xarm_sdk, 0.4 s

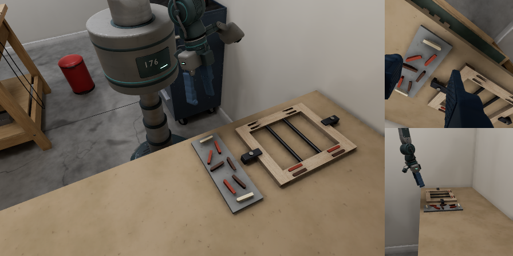R 455 39 192, 28 7 -96, -14 99 3, 60. Base. Camera 892 -312 628, -57 37 -73, 58 81 -5
arm.set_servo_cartesian([454.8, 38.8, 192.4, 178.0, 16.6, -172.8])
arm.set_gripper_position(567)
base.move(0.0, 0.0, 0.0)

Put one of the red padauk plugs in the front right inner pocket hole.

arm.set_servo_cartesian([490.4, 3.3, 138.3, 170.0, 34.3, -152.0])
